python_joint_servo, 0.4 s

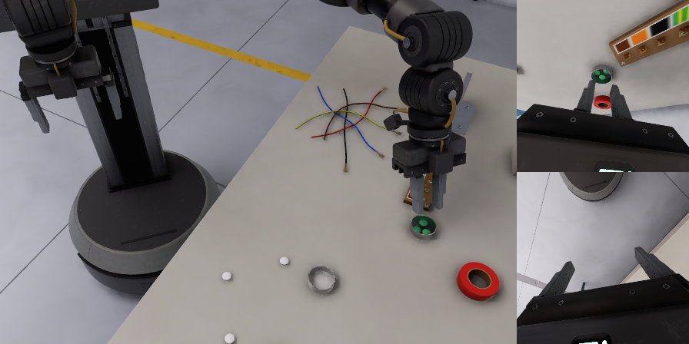R joints 118 1 -107 102 -67 24 -168, 458 -5 185, 0 0 -100, 0 100 0, 110. L joints 82 43 -80 37 -64 -4 82, 716 545 59, 42 1 -91, -1 100 0, 28. Torso joints 727. Camera 1111 126 716, -63 18 -75, 28 96 -1
right.servo_j([2.063, 0.011, -1.871, 1.785, -1.177, 0.420, -2.930])
right.gripper.move(0.110)
left.servo_j([1.440, 0.743, -1.395, 0.643, -1.112, -0.075, 1.423])
left.gripper.move(0.028)
torso.move(0.727)

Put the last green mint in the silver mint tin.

right.servo_j([2.057, 0.011, -1.875, 1.785, -1.175, 0.414, -2.930])
left.servo_j([1.447, 0.966, -1.258, 1.213, -1.314, -0.234, 1.743])
left.gripper.move(0.060)
torso.move(0.730)
